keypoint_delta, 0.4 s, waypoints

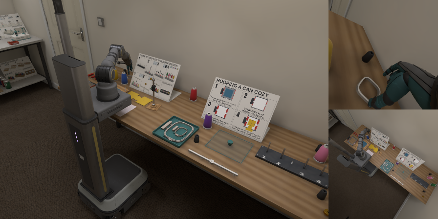R -302 863 1938, 2 100 3, 18 -3 98, 43, tips 12 1 104, 12 77 105, 5 37 62. Base. Camera 1706, 1 55 84, 100 -2 0

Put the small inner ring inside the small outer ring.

R504548505500498498494501490t500500500i500500500m500499499 B500500500
